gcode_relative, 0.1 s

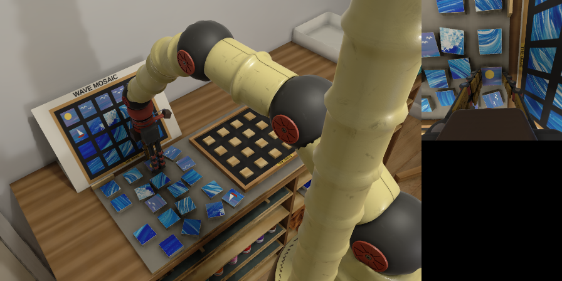R 695 291 39, 0 0 -100, 95 32 0, 50. Base. Camera -160 341 940, 68 -20 -70, -33 -94 -5

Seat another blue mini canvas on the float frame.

G91 G1 X0.0 Y-0.1 Z4.5 A0.0 B0.0 C0.0 S45.6
